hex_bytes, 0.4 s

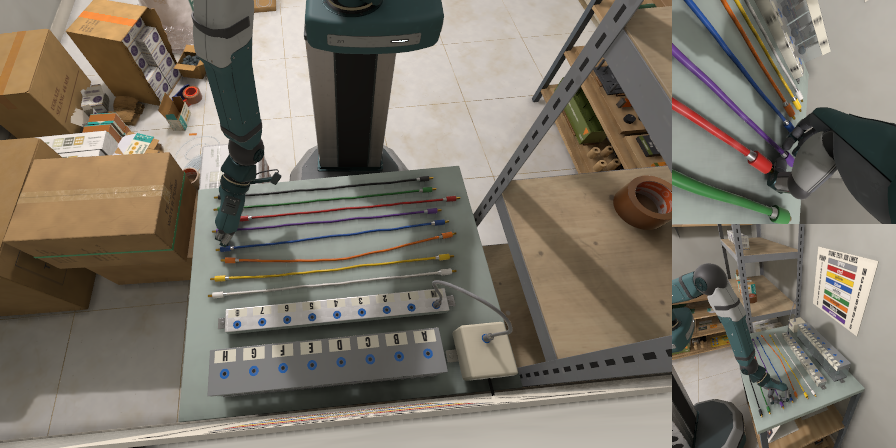R -298 829 388, -40 92 3, -15 -4 -99, 7, tips 17 31 106, 18 62 108, 7 43 74. Base. Camera 827, -3 90 44, 100 3 0

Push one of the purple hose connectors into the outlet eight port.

800800800800800800FFF7F98248008077AF7FE800800800800800800
